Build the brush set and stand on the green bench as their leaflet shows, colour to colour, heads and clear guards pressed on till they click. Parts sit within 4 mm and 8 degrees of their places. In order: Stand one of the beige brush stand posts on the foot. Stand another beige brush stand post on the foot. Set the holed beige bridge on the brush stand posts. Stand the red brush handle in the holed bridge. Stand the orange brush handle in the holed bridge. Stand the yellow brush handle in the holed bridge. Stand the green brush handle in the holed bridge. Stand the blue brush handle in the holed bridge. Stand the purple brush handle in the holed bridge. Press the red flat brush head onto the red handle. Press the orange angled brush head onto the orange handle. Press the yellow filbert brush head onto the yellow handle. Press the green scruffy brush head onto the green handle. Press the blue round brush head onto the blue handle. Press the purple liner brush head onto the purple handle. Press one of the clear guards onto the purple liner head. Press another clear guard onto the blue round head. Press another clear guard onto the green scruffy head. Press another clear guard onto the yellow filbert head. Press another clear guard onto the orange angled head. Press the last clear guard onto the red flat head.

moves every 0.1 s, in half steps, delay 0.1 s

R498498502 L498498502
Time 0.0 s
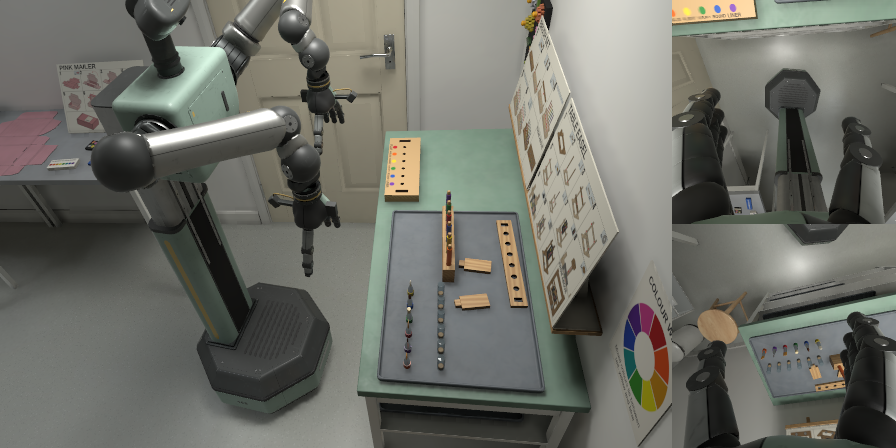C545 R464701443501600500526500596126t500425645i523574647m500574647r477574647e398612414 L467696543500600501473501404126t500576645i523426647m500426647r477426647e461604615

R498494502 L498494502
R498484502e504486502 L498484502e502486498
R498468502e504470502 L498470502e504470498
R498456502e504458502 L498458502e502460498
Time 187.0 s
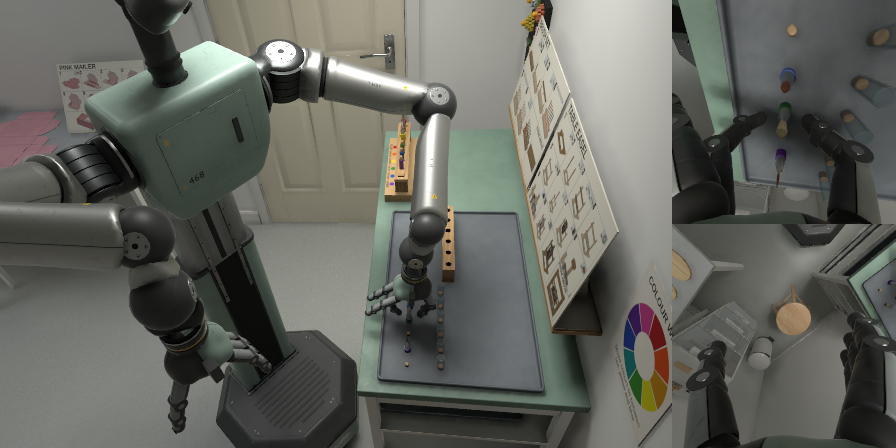C545 R434670343501600500571500570126t500425645i523574647m500574647r477574647e361581351 L513767439492600502599509486033t500526645i523398629m500476646r477398629e533654497

L498504502t500495500m500505500
Lt500495500m500505500
Lt500495500m500505500
Lt500495500m500505500
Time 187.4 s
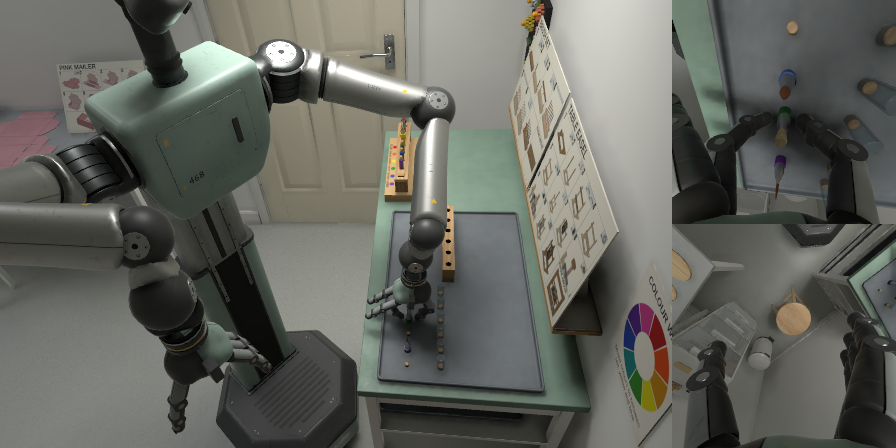C545 R434670343501600500571500570126t500425645i523574647m500574647r477574647e361581351 L513769439492600501599508486022t500521645i523398629m500482647r477398629e533654497

Lt500495500m500505500
Lt500495500m500505500
Lt500495500m500505500
L500498502t500499500m500502500
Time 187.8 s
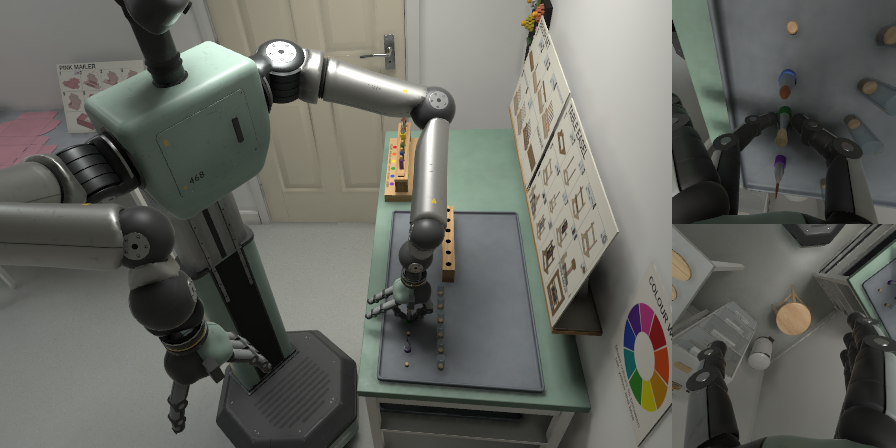C545 R434670343501600500571500570126t500425645i523574647m500574647r477574647e361581351 L513769439492600501599508486012t500516645i523398629m500486647r477398629e533654497

Lt500492497i500501501m500513494r500503502
Lt500484492i500504504m500525486r500506505
Lt500479489i500508506m500531481r500506505
Li500507506m500529483r500506505
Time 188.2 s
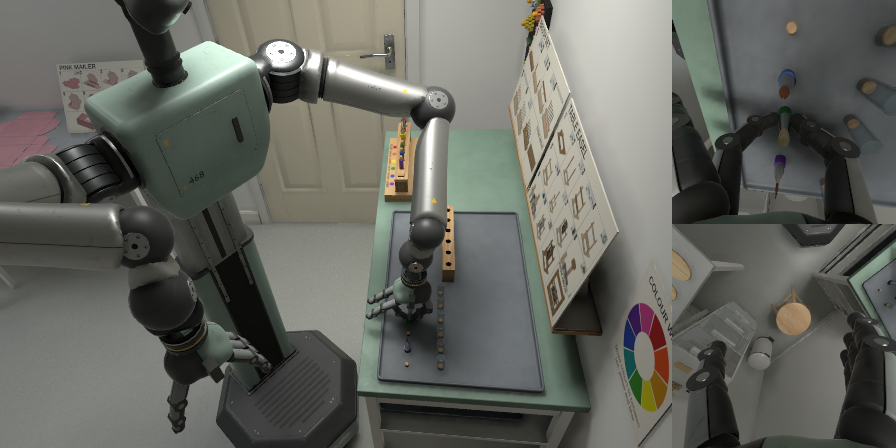C545 R434670343501600500571500570126t500425645i523574647m500574647r477574647e361581351 L513769439492600501599508486008t500514644i523400632m500489646r477401632e533654497

Lt500480490i500506505m500530483r500506505
L498496502i500507505m500527485r500507505
L498482502m500528484r500507504
L500462504r500507504
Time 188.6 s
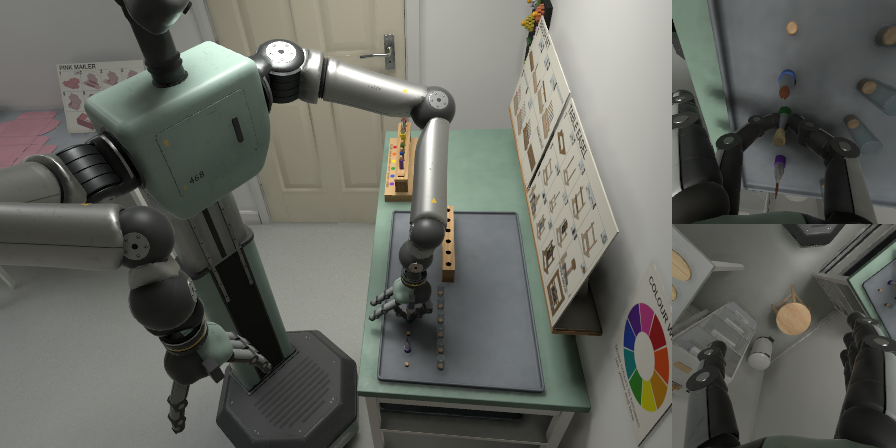C545 R434670343501600500571500570126t500425645i523574647m500574647r477574647e361581351 L513768439492600501599508486005t500513644i523409639m500490645r477409638e533654498

L501434514i500504502r500507504
L499414530i500504502r500507504
L501422556i500505503r500507504
L501440582i500505503
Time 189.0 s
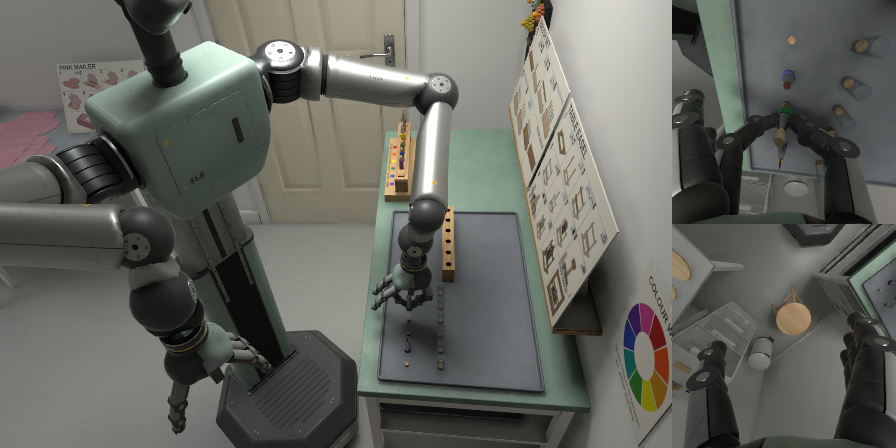C545 R434670343501600500571500570126t500425645i523574647m500574647r477574647e361581351 L513753443492600501599508486005t500513644i523414642m500490645r477417643e536645508

L503460601
L505474607
L504480611
L505480607
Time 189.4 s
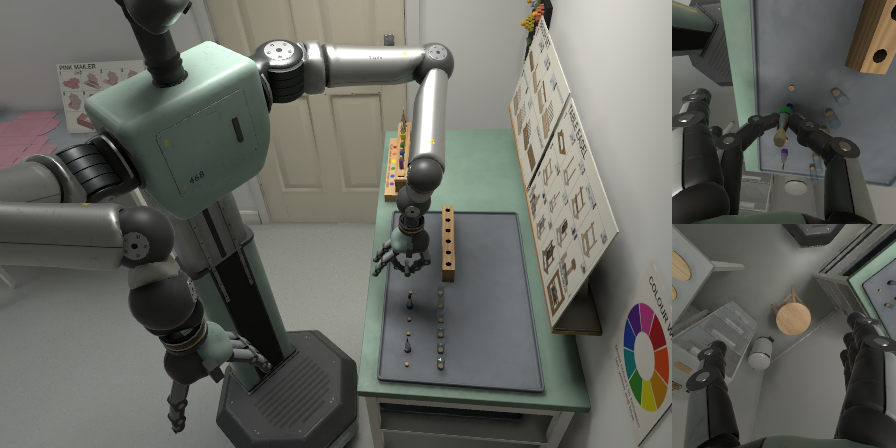C545 R434670344501600500571500570126t500425645i523574647m500574647r477574647e361581351 L514745465492600501599508486005t500513644i523418644m500490645r477421645e533640532

L503480607
L503480609
L502480611
L503480609
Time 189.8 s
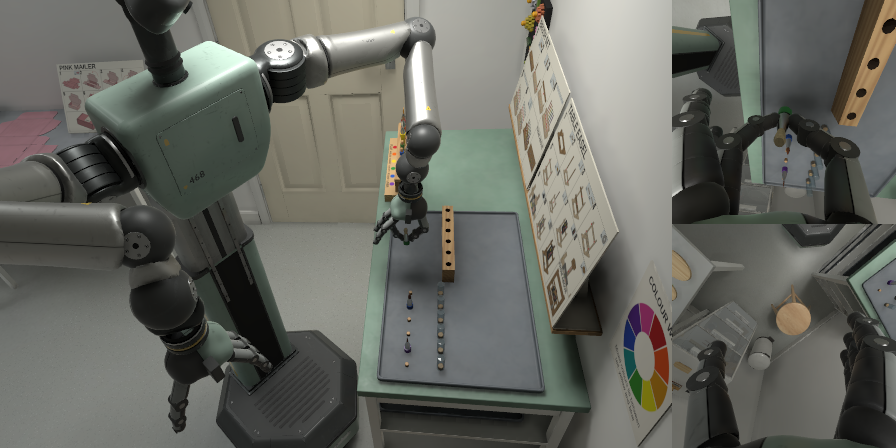C545 R434670343501600500571500570126t500425645i523574647m500574647r477574647e361581351 L516741489492600501599508486006t500513644i523419644m500490645r477421645e523634556

L503480607
L505480607e418476585
L505480609e413480581
L503480607e412482571
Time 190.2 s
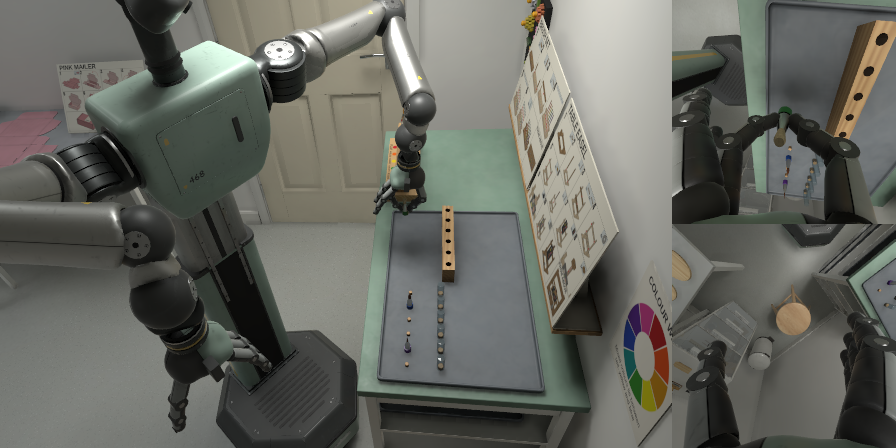C545 R434670344501600500571500570126t500425645i523574647m500574647r477574647e361582352 L517737512492600501599508486006t500513644i523419644m500490645r477421645e505629576

L503480609e411480558
L503480609e411476550
L503480609e416476541
L503478607e423478531
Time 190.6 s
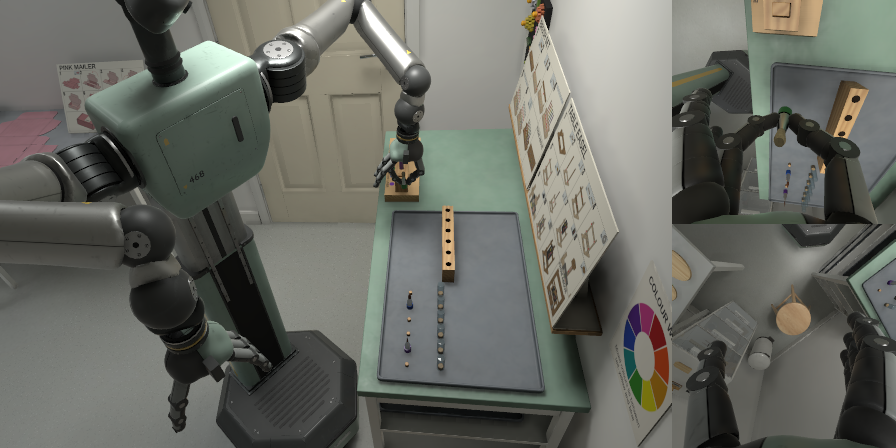C545 R434670344501600500571500570126t500425645i523574647m500574647r477574647e361581351 L518733536492600501599508486006t500513644i523419644m500490645r477421645e484623588

L503478607502498498500e428482524
L503480609
L503484607
L503486607
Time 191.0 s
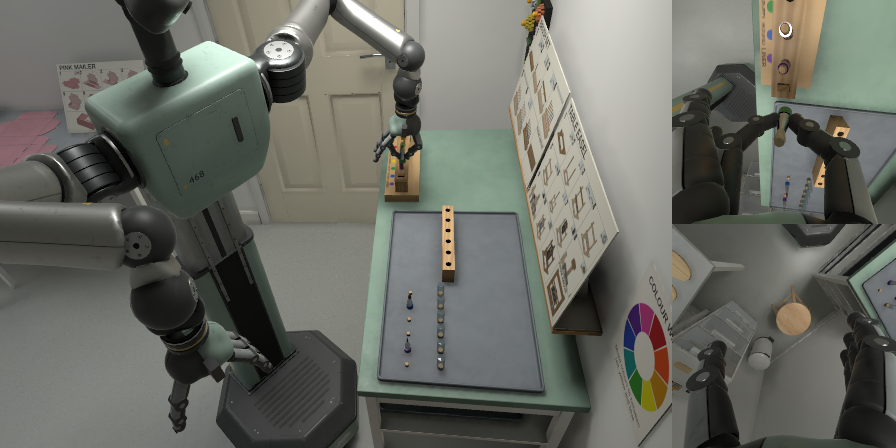C545 R434670344501600500571500570126t500425645i523574647m500574647r477574647e361582351 L520728560492600501599508486005t500513644i523419644m500490645r477421645e470619592

L503494607e469488505
L503502599e478494504
L502510572e492498501
L498512546e500502500
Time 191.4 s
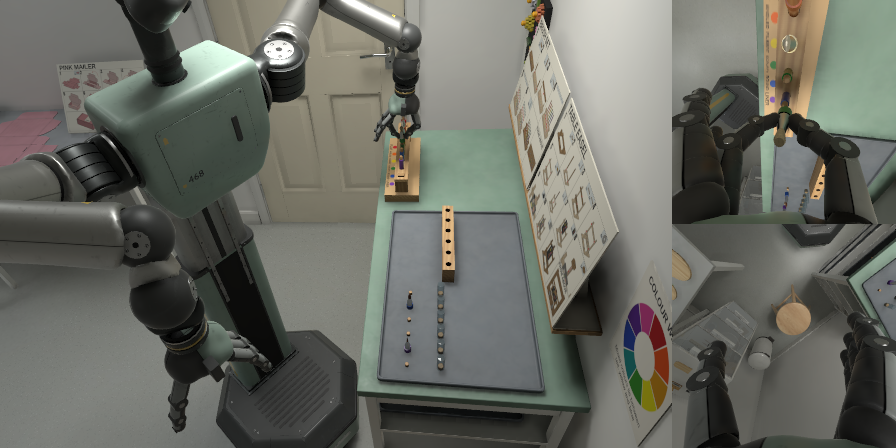C545 R434670344500600500571500570126t500425645i523574647m500574647r477574647e362582351 L521728582492600501599508487005t500513644i523419644m500490645r477421645e466617593

L498508518e502502500
L498502504e502504500
hold
hold
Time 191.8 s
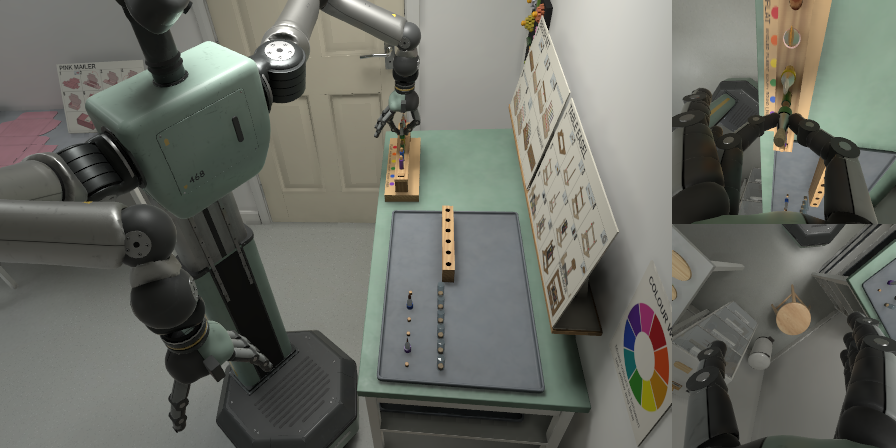C545 R434670344501600500571500570126t500425645i523574647m500574647r477574647e362581351 L522730586492600501599508487005t500513644i523419644m500490645r477421645e466618593

hold
hold
hold
L496498498
hold
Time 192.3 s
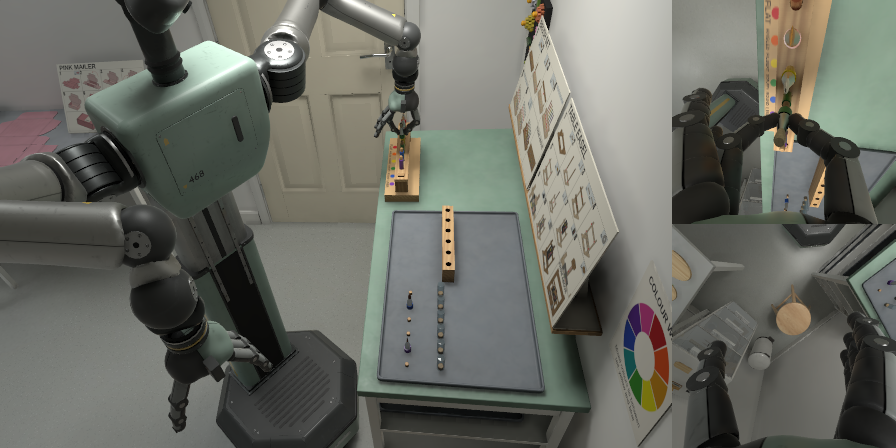C545 R434670344500600500571500570126t500425645i523574647m500574647r477574647e362581351 L521730586492600501599508487005t500513644i523419644m500490645r477421645e466618593

hold
hold
L498506500502500502500
L498514500502500504500
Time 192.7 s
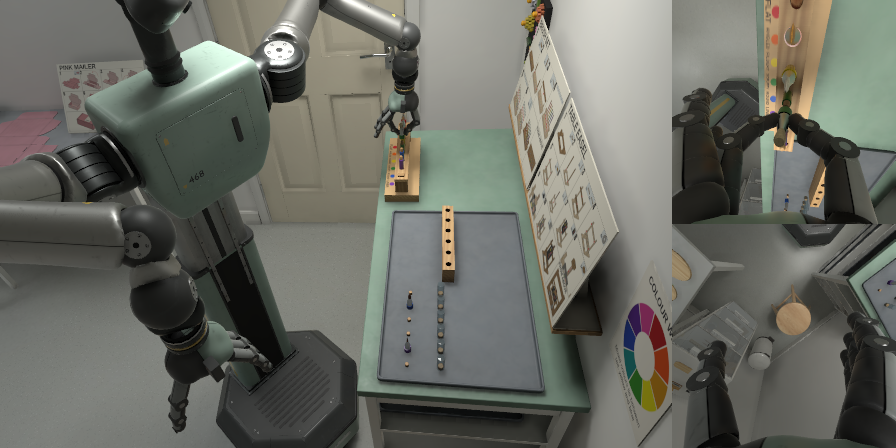C545 R434670344501600500571500570126t500425645i523574647m500574647r477574647e362581351 L521731586492600502599509487005t500513644i523419644m500490645r477421645e467618593

L498514500502500502500
L498512500
L496512500
L496512502
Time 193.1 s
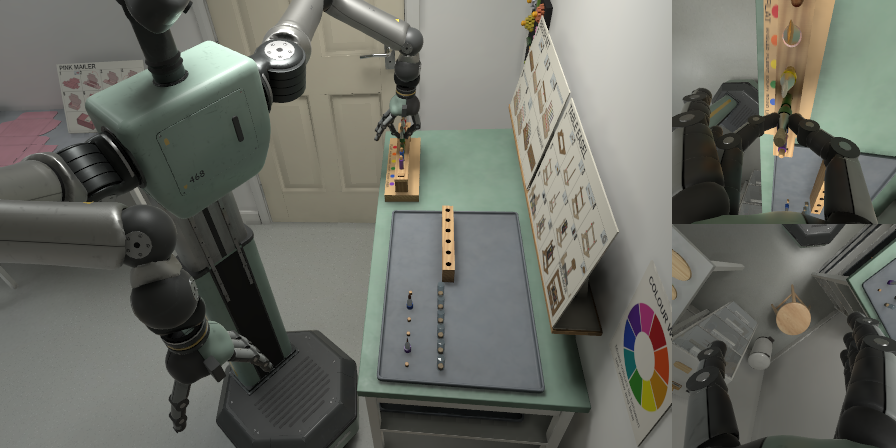C545 R434670344500600500571500570126t500425645i523574647m500574647r477574647e362581351 L521734586490599502599510487005t500513644i523419644m500490645r477421645e469619593

L496512502
L498516500
L498518500
L498518500
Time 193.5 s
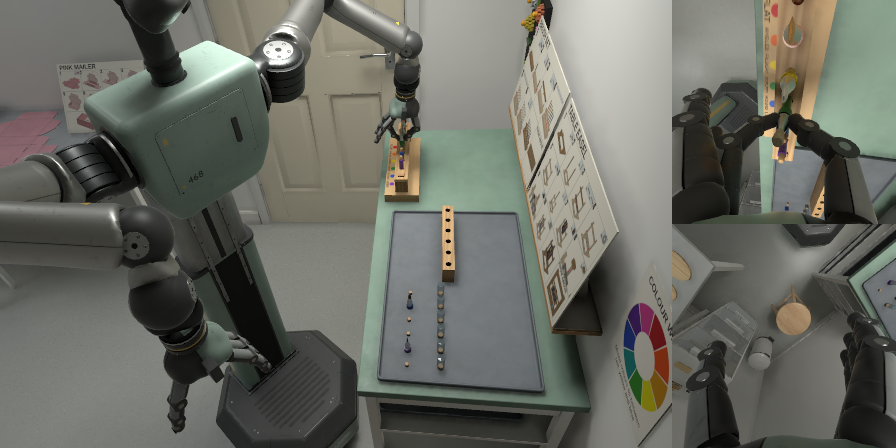C545 R433670343501600500571500570126t500425645i523574647m500574647r477574647e362581351 L521736586491600503599510487005t500512643i523419644m500490645r477421645e470620592

hold
L498512502
L498512502
hold
L500510502t500486494m500523489
L500508502t500495498m500508497
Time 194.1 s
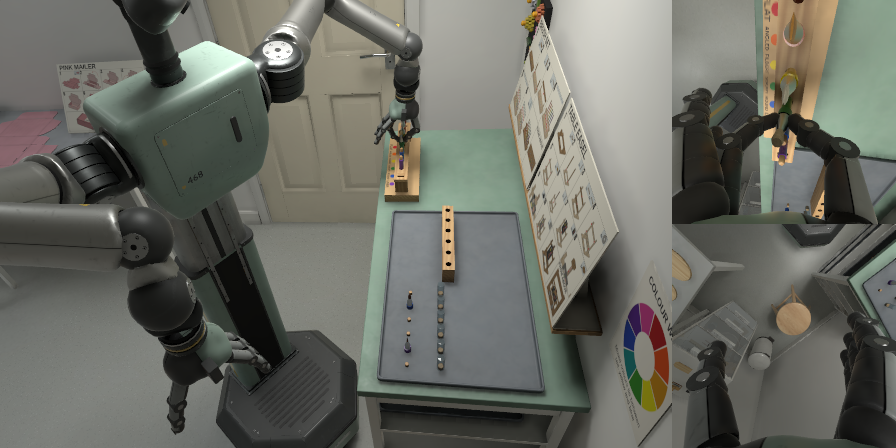C545 R433671343501600500571500570126t500425645i523574647m500574647r477574647e362581351 L521737585490600503599510487005t500512643i523419644m500489645r477421645e470620592

L500504502t500501500m500500501
L498502502m500499500
L498500502t500501500
L496498500t500501500
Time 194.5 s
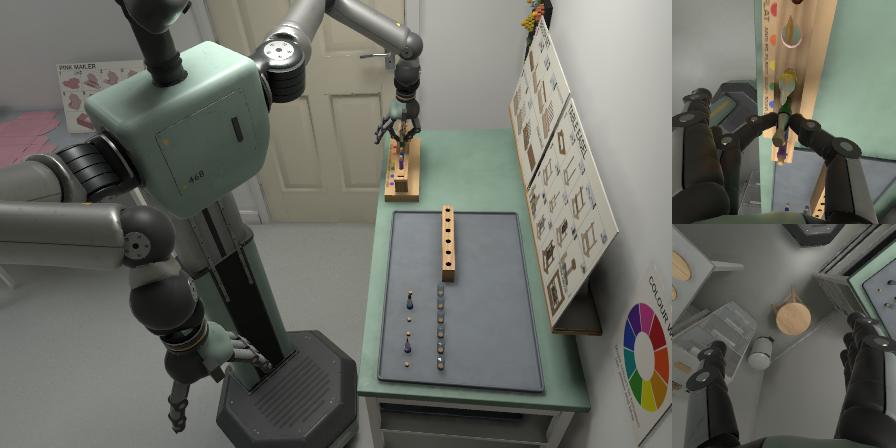C545 R434670344500600500571500570126t500425645i523574647m500574647r477574647e362581351 L521737586490600503599510487010t500514643i523419644m500486646r477421645e470620592

L496494500t500503500m500499499
L496480500t500508501i500493496m500493500r500492496e492498501
L496462498t500514501i500488493m500487500r500486492e488492501
L496438496t500515501i500485490m500486501r500483489e482476500
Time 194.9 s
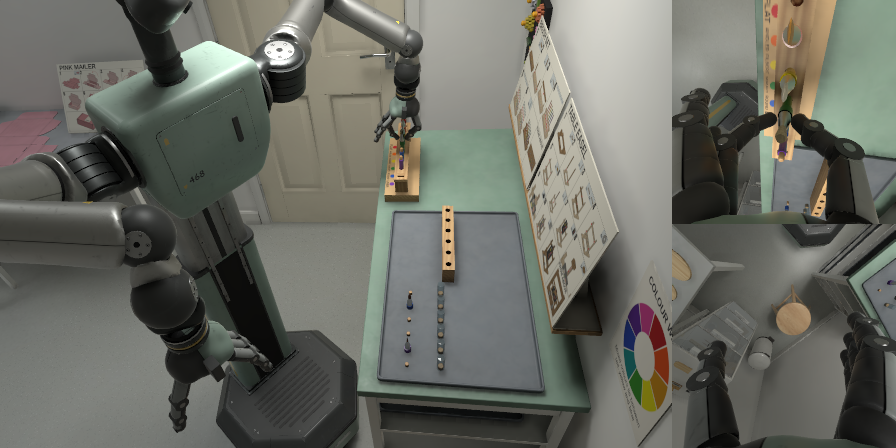C545 R434670344500600500571500570126t500425645i523574647m500574647r477574647e362582351 L521732585491600502599510487023t500521644i523412641m500480646r477414642e468618593

L497424492t500513501i500487491m500488501r500486490e486458497
L495446467i500492493r500490492e499460494
L495476439i500494495r500494495
L495502415i500496496r500496497
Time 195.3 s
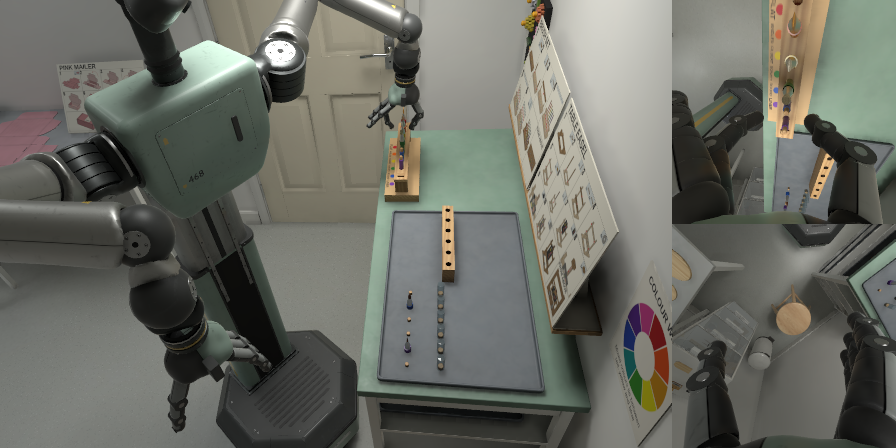C545 R434670344501600500571500570126t500425645i523574647m500574647r477574647e362582351 L521721578491600503599510487046t500533645i523400631m500469647r477400631e467611592

L494518403
L493526397
L493524397e551528490
L493524397498502500500i500498498e557530487
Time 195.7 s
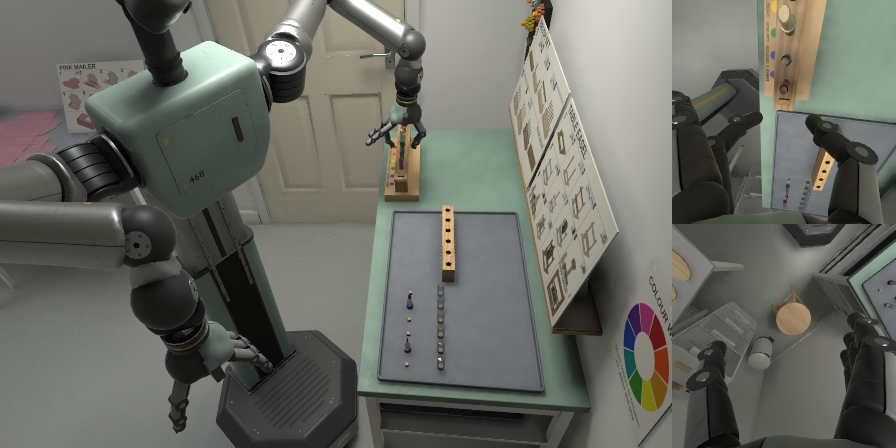C545 R434670344500600500571500570126t500425645i523574647m500574647r477574647e362581351 L520726556490599503599510487047t500533645i523402633m500469647r477398629e476616590

L491524395e566530480
L491524397i500498498
L493524397
L493522397
